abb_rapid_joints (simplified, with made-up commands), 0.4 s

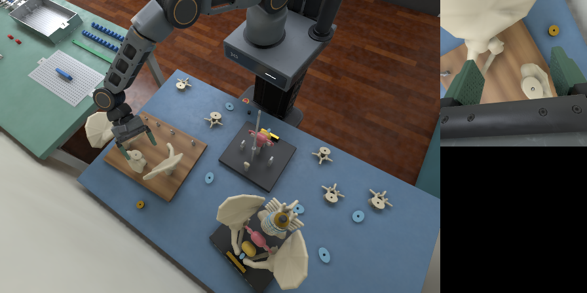R joints 18 69 59 53 61 51, 676 -60 193, 27 64 -72, 96 -22 16, 86. Torso joints 582. Base. Camera 696 382 868, -26 -31 -91, -65 76 -7
MoveAbsJ [17.7,69.0,58.7,52.7,60.6,51.0], v10, fine, tool0;
g_MoveTo 86.0;
Set_torso [582.5];
Set_base [0.0,0.0,0.0];

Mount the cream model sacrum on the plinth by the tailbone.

MoveAbsJ [20.9,76.1,53.3,64.2,51.2,66.7], v200, fine, tool0;
